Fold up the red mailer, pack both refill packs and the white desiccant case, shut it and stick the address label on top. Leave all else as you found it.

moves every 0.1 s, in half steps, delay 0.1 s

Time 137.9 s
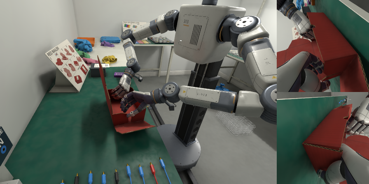C531 R472617429429568483528505404005t515535624i520555624m504555625r487554622l473553609e486552536 L492605377426554459546495411026t515473624i521433625m504432626r488432622l473430609e605554333

R500502502 L491550498498502502500
L487532497
L483518496
L481516496
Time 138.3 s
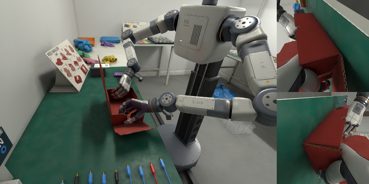C531 R472616429428567483528506404005t515534624i520554624m504554625r488553622l473553609e486553536 L490614377424552460544494410026t515473624i521433625m504432626r488432622l473430609e603560337

Rt501517494i500496499 L481514496t500501500
L481514496
Rm501496498 L487514497
L491512496t499500501
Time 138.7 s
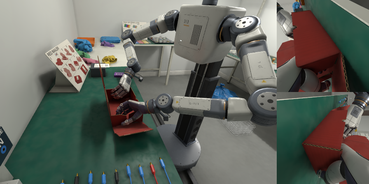C531 R472616429428568484527506404005t515534624i521554624m504554625r488553622l473553609e486553536 L487615376425553460544494410027t515474624i521433625m504432626r488432622l473430609e600559337

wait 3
Lt500499499
Rt500517494
Lt501498500i500505500m500505500r500505500l500505500
Lt501500500
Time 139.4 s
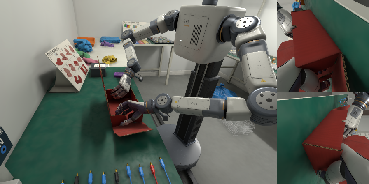C531 R472616429428568484527506404005t515534624i521554624m504554625r488553622l473553609e486553536 L487616376425553460544494410026t515473624i521433625m504432626r488432622l473430609e599559337

Li500505500m500506500r500505500l500505500
Li500505500m500506500r500505500l500506500
Li500505500m500506500r500505500l500506500
Li500505500m500506500r500505500l500506500
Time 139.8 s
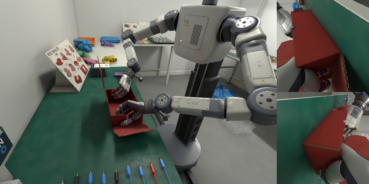C531 R472616429428568484527506404005t515534624i521554624m504554625r488553622l473553609e486553536 L487616376425553460544494410018t515473624i521440625m504441626r488440622l472438610e599559337

Li500505500m500506500r500505500l500506500
Li500505500m500506500r500505500l500506500
Li500506500r500505500
Lt500488498i500505498m500502498r500506500l500504500
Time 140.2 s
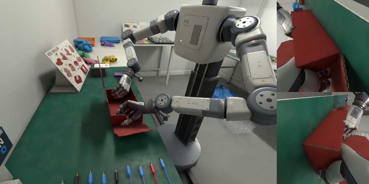C531 R472616429428568484527506404005t515534624i521554624m504554625r488553622l473553609e486553536 L487616376425553460544494410012t515473624i521445626m504447626r488445622l472445610e599559337

Lt502473491i499511494m500505496
Lt504462482i498516490m501508494
Lt505465481i498517490m501510494r501508496
Lt505466482i498520490m501513494l500502500
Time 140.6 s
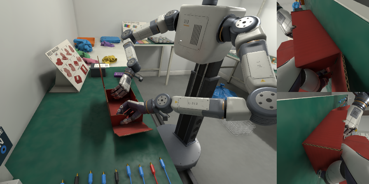C531 R472616429428568484527506404005t515534624i521554624m504554625r488553622l473553609e486553536 L486616377425553460544494410000t516463622i522451624m505449624r487449622l472449610e599559337

Lr502509496
Li498520489
Rt500517494r500498499 Lt505465481
hold
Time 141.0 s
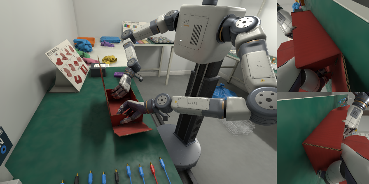C531 R472616429428567484527506404005t514534624i521554624m504554625r487554622l473553609e486553536 L487616377425553461543494410000t515463623i520452624m502451625r488451622l472451610e599559337

hold
L498512492500498498500
L501514494502498491500
L501516494504498489500
Rt499517494 L503516493505496487500
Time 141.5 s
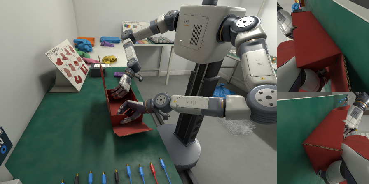C531 R472616429428568484527506404005t514534624i521554624m504554625r487554622l473553609e486553536 L487616377427557462542493409000t514463623i520452624m502451624r488451622l472451610e597555335

Ri500495498 L503516493
Rm500496498 Lr501506497
hold
hold
R499512504497500503500t500519493i499494498l501500500
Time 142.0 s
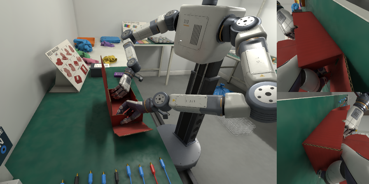C531 R472616429428568484527506404005t514534624i521554624m504554625r487554622l473553609e486553536 L487617377429559462542492410000t514463623i520452624m502451624r488452621l472451610e595554335

R497520507497504503500t500520493r501497499e509512504
R497528507
R495534507i500494497 Lm503512493r501505498
R495538507t504519493m500495497r500496498
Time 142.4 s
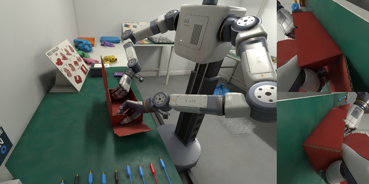C531 R472617429428568485525505403005t513535624i520554624m504554625r488554622l473553609e486553535 L487617377429559462542492410000t514463623i520452624m502451624r488451621l472451610e595554335

R495542507
R495544507
R496544509 Lm500511494
hold
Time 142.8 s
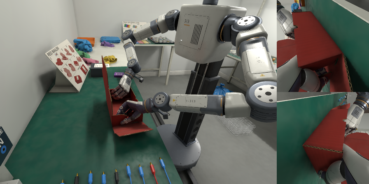C531 R473618429429569486525505403005t511534624i521553624m504554625r487553622l473553609e486553535 L487617377429559462542492410000t514463623i520452624m505451624r488451621l472451610e595554335

hold
hold
Rt505515496i500496499m500497499r501498499l499500500
R493542508t502505499i500499500m500499500r500499500l499500500
Rt500499500i500501500m500501500r500501500l500501500
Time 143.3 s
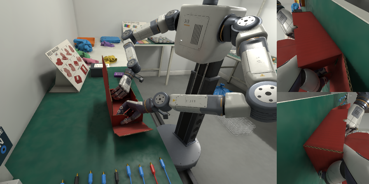C531 R473618429429569486525505403005t510534624i521554624m504554625r487554622l472553609e486553535 L487617377429560462542492410000t514463623i520452624m503451624r488451621l472451610e595554335

Rt500497500i500503500m500503500r500503500l501503500
Rt501496500i500505500m500505500r500505500l500505500
R492538510t503488500i500514501m500515500r500513500l500518500
Rt505488499i500513501m500514500l500517500
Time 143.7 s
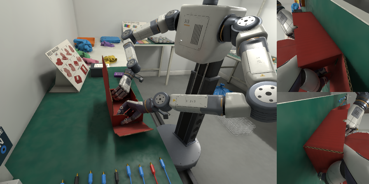C531 R473618429430570485526505403012t510530624i521556624m504557625r487557622l473556609e486553535 L487617377429560462542492410000t514463623i520451624m503451624r488451621l472451610e595554335

Rt506490499i500511501r501510500l499512500
Ri501509502r500507500l500505500
Rt501501501i501509502r500504500
Rt499503501i501510502
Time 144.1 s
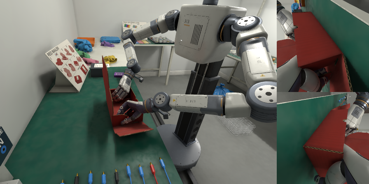C531 R473618429430570485525505403037t516517623i520567624m504571625r487571622l472574609e486553535 L487617377429560462542492410000t514463623i520451624m503451624r488451621l472451610e595554335

R492536510t499505500i501505501
R492532510t500511499i501500500m500498500
R492526508t501516497i500497499m500496499
R492518510t501511498i500496500r500493500l500493500
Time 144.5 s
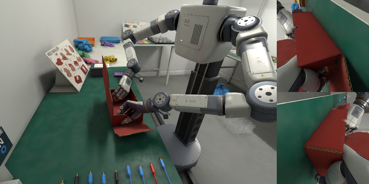C531 R473618429430570486525505403028t516526623i520567624m504570625r487572622l472574609e486553535 L487617377429560462542492410000t514463623i520452624m503451624r488451621l472451610e595554335

R492508510t500503500r500491500l500491500
R493500508t499489502i501507501m500504501r500502500l500502500
R493494506t498487502i501508501 Lt507465481m502512493
R495490505t499492501
